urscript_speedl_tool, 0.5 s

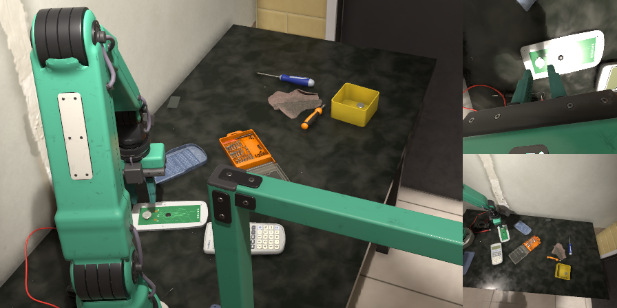R -225 857 888, 0 100 0, 100 0 1, 26. Camera 920, -4 65 76, 100 5 0

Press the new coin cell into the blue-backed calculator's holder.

speedl(in_tool([0.000, 0.000, -0.071, 0.00, 0.00, 0.00]), a=5)
rq_move(194)
